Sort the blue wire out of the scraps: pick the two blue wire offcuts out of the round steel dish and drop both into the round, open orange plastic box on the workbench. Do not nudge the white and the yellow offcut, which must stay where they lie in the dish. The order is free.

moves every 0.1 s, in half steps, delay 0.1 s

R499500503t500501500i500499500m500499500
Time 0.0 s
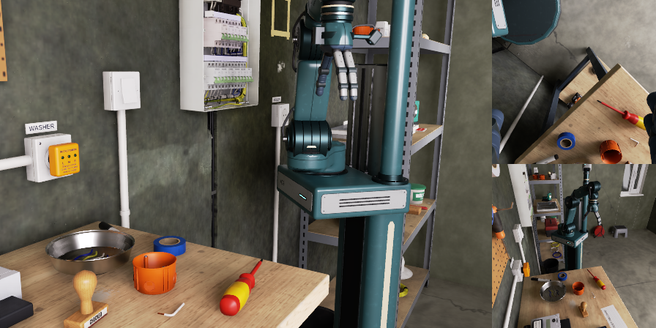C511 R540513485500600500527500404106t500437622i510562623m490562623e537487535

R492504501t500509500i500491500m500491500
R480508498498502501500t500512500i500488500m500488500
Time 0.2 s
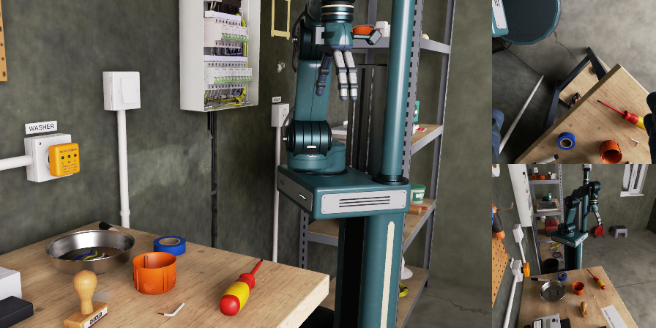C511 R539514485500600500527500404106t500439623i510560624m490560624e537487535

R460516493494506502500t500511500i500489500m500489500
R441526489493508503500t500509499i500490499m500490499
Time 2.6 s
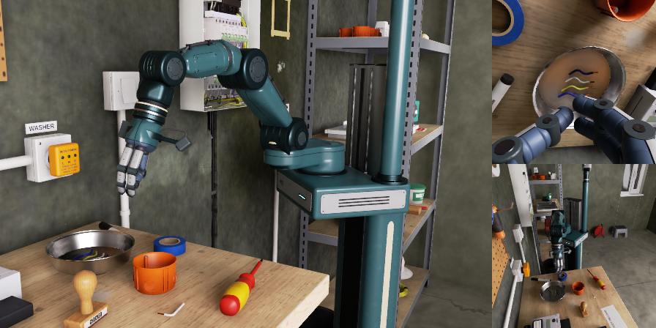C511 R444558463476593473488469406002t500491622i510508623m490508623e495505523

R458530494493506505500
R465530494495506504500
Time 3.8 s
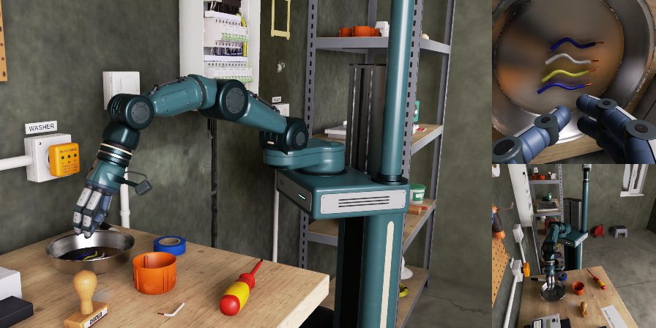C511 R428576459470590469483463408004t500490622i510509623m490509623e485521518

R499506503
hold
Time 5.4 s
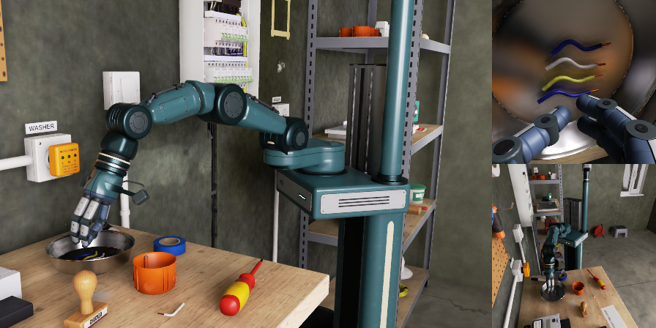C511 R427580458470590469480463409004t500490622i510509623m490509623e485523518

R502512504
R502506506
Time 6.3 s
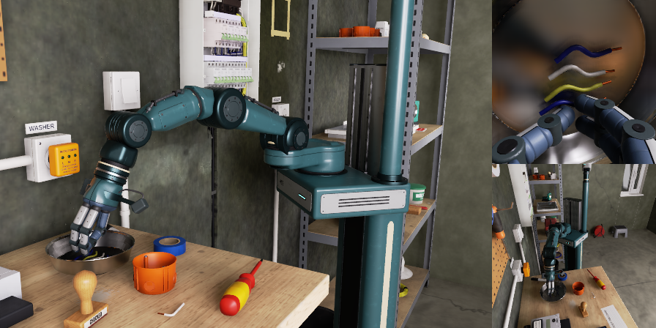C511 R427583458469590470479463409000t500495622i510505624m490505624e484524517

R502502504t500512493i500489494m500489494
Rt500518488i500483491m500483491
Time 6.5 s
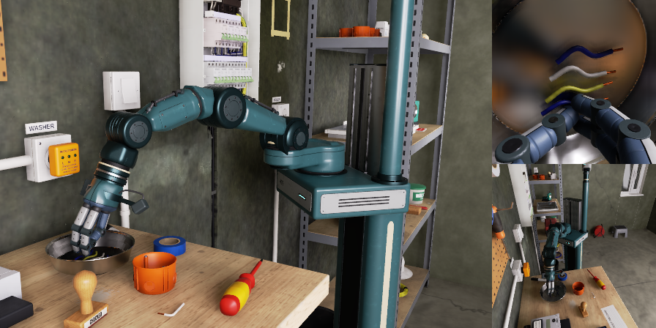C511 R427583459469590470479463409000t500497621i510504623m490504623e484524517

R502496504t500521487i500481490m500482490
R502488504t500518488i500483491
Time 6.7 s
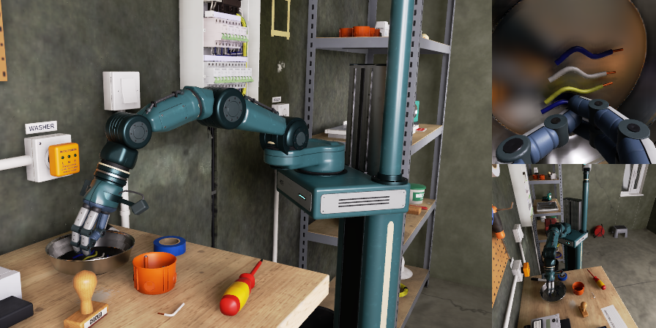C511 R427583458469590470479463409000t500500620i510502622m490501622e484524517

R502478504t500516490i500486493m500487493
R503470503t500510495i500491496m500493497
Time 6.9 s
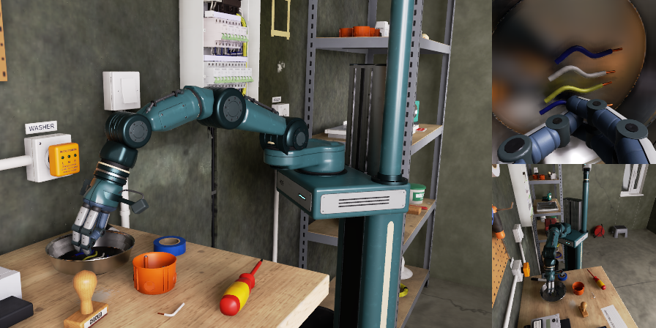C511 R427582458469590470479463409000t500500620i510501622m490499621e485524517

R503466503t500506497i500494498m500497499
R502466504t500506497i500495498
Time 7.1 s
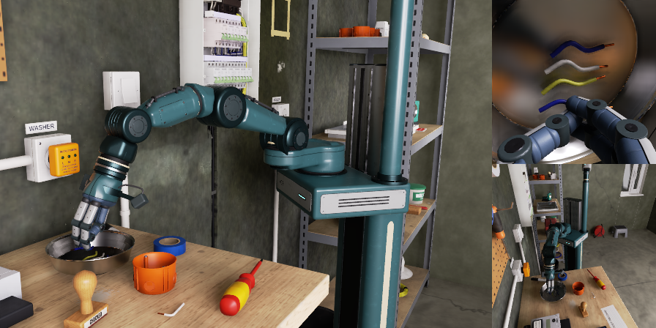C511 R427579458469590470479463409000t500499621i510501622m490499622e485523517

R502474506t500504498i500496499m500498499
R503482503
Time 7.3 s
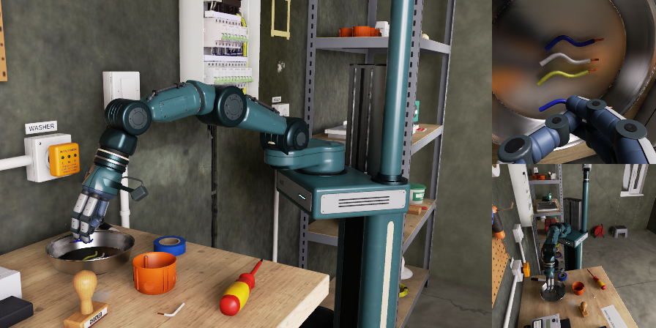C511 R427575458469590470479463409000t500499621i510501622m490501622e485523518

R503490503
hold
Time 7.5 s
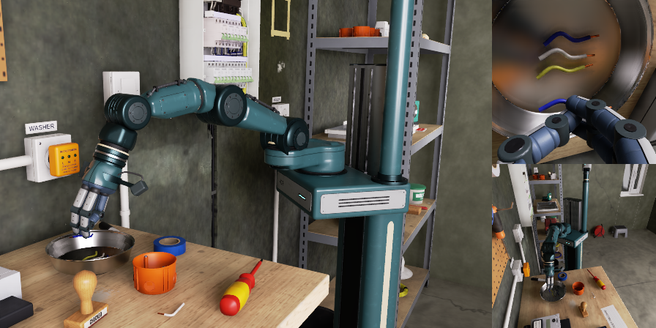C511 R427574458469590470479463409000t500499621i510501622m490501623e485523517

Rt500503499i500498499
hold
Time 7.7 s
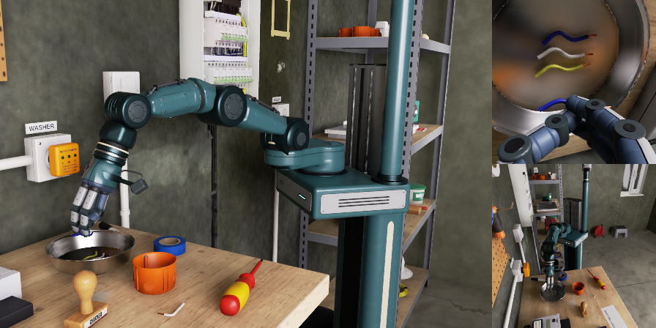C511 R427574458469590470479463409000t500499621i510500622m490501623e485523517

R503496503t500509495i500493496m500493496
R511482500498502501500
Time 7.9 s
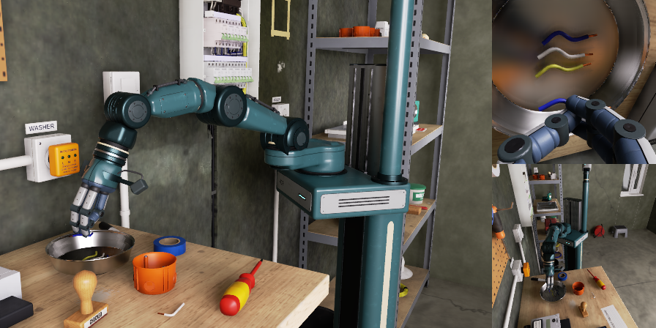C511 R427574458469590470479463409000t500499621i510501623m490501623e485523517

R523470492497506499500
R551470478496512500500
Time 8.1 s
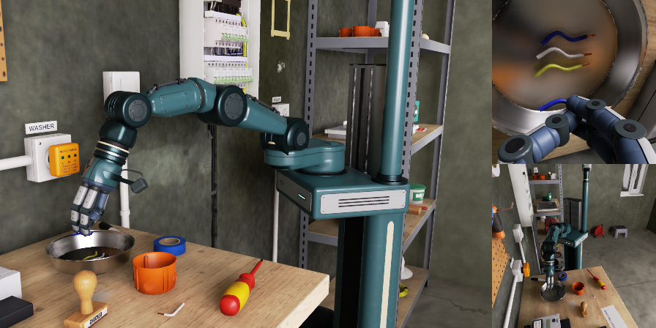C511 R428572458469590470478462410000t500499621i510501622m490500622e486521517

R577480462496516500500
R595488452496516500500
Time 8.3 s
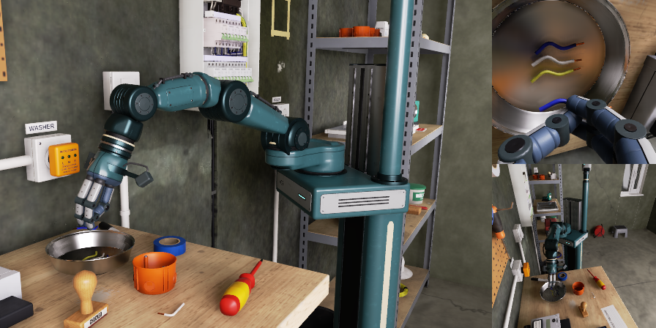C511 R434569454468590470474461412000t500499621i510501622m490500622e492516515

R598494449496518500500
R597498451493518499500
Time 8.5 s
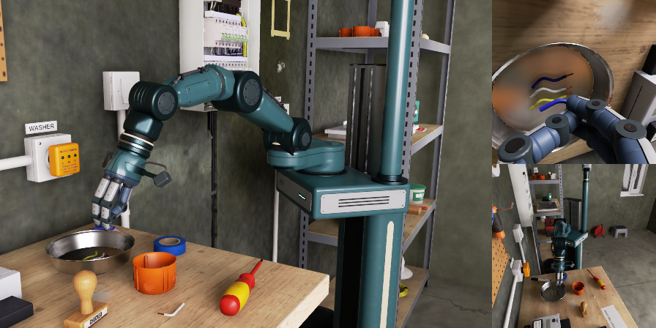C511 R444568449466589471469460414000t500499621i510501622m490500622e498513512

R593502453493518499500
R577516462496514500500
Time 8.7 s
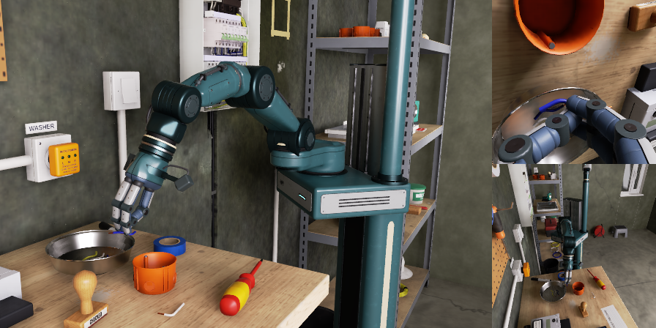C511 R454568443464589471463458417000t500499621i510501622m490500622e505511509

R556530473497510499500
R529534487
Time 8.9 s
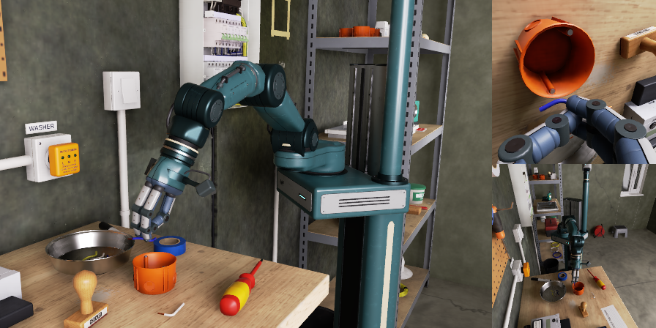C511 R462571439463588472459457420000t500499621i510501622m490500622e508512507

R512528497
R503516503
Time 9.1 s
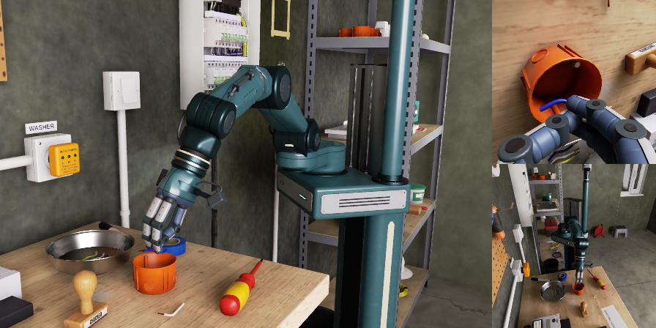C511 R464574437463588472457457421000t500499621i510501622m490500622e509513506

hold
hold
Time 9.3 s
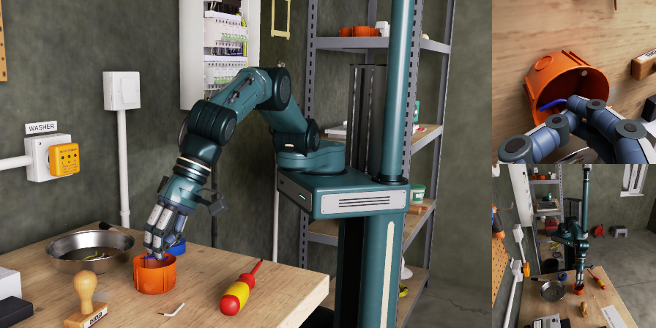C511 R464576437463588471458457420000t500499621i510501622m490500622e509513506

hold
Rt500506496i500495497m500495497
Rt500499499i500502499m500502500
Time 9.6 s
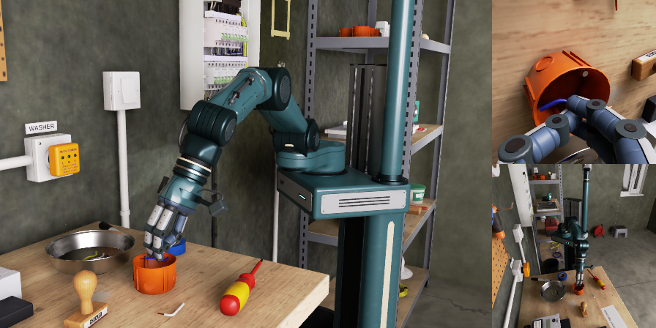C511 R464576437463588471458457420000t500499621i510501622m490500622e509513506

Rt500490501i500509500m500510501
Rt500487502i500512501m500512501
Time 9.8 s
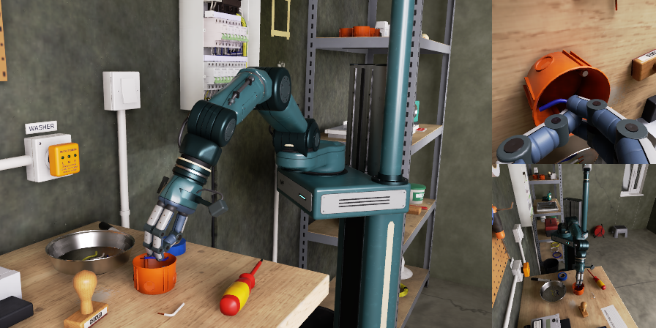C511 R464576437463588471458457420000t500498620i510503622m490503622e509513506

Ri500512501
Ri500507501
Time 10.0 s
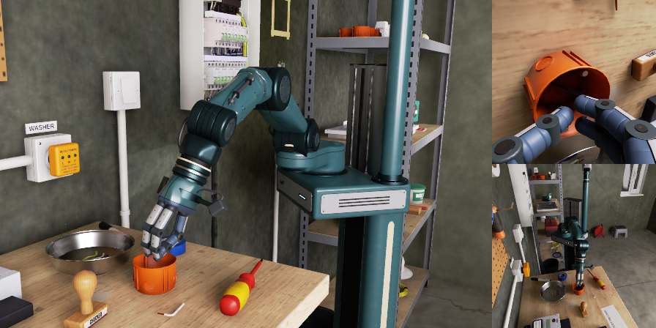C511 R464576437463588471458457420008t500488622i510511623m490510623e509513506

hold
Ri500500501
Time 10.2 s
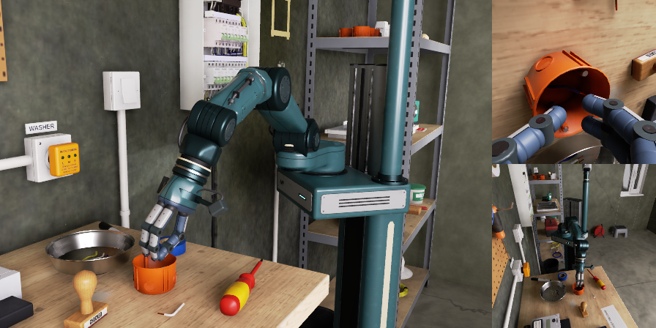C511 R464576437463588471458457420013t500486622i510514623m490513623e509513506

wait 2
R496484506497506499500t500502500i500499500m500499500
R489470509496512495500t500508497i500494497m500495498
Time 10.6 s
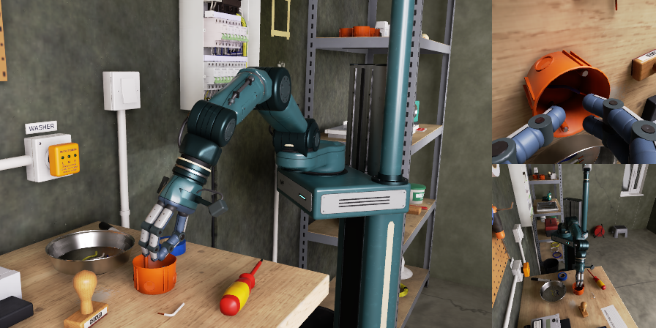C511 R464576437463588472457457421013t500486622i510513624m490513623e509513506

R476472515492520491500t500504500i500496500m500497500
R466480521488528488500t500506498i500494498m500495499
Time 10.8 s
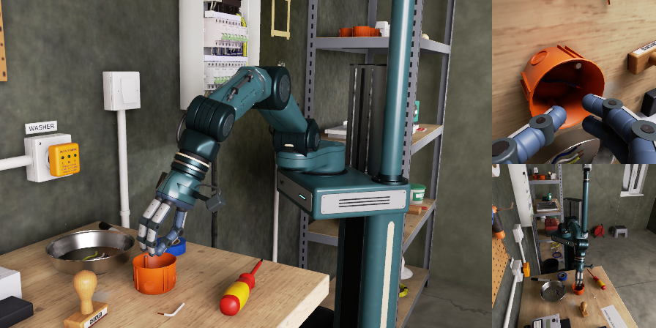C511 R462572438464589472452456424007t500490621i510511623m490511622e507513507

R460490524487532486500t500512494i500490496m500490496
R458494525487532486500t500501500i500499500m500499500
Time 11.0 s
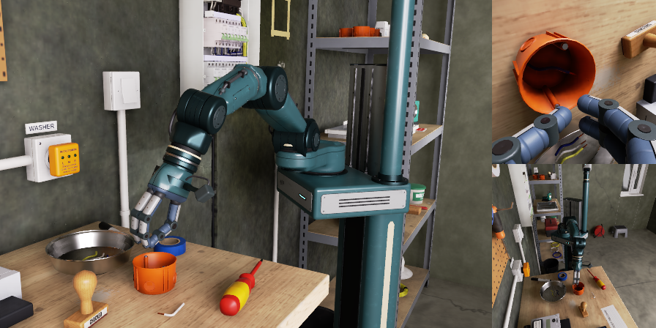C511 R458571440465589472442455432002t500492621i510508622m490509622e505513508

R458498525487532486500t500505498i500496499m500496499
R457498525485532487500t500494503i500504502m500504502
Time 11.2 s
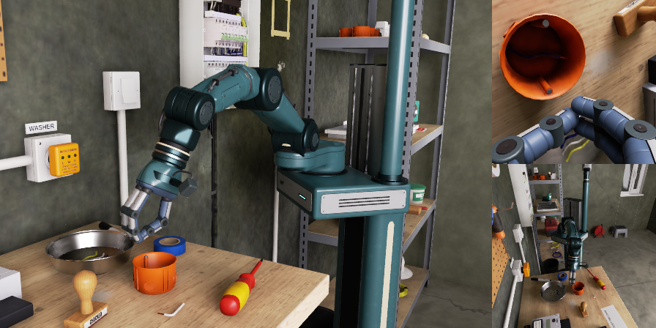C511 R453571443466590472432456442000t500496619i510505621m490506621e502514509

R458498525486532489500m500503502
R457498525488532488500
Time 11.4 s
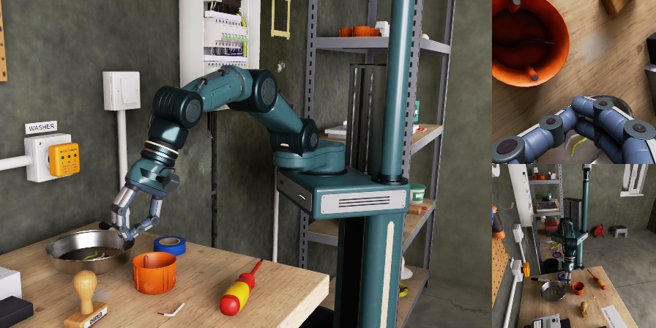C511 R449571445467590471423457453000t500495620i510506622m490506622e499515510

R458500523487532486500i500502501
R460502524487530486500
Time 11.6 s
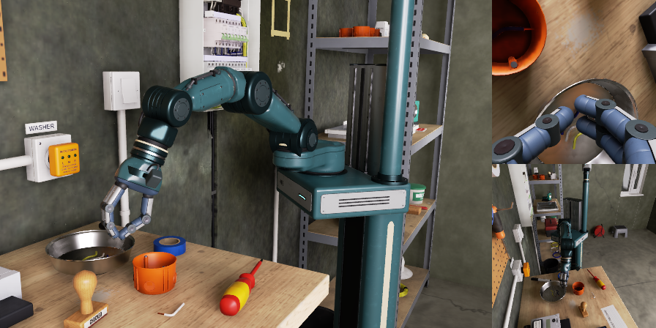C511 R444570447468590471416459464002t500492621i510508623m490508623e496517511

R468504521489524490500t500499501
R477506517493516494500
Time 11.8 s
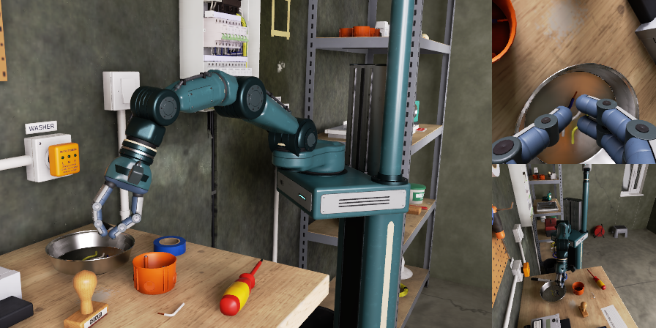C511 R440571449470590470411462475003t500491622i510508623m490509623e493519512

R489504509
hold
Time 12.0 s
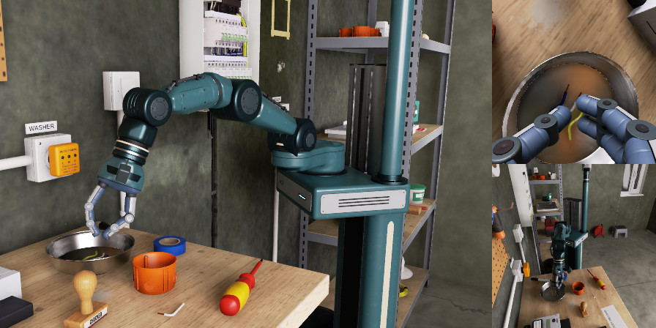C511 R437572450470590470409463480004t500490622i510509623m490509623e492520512

hold
hold
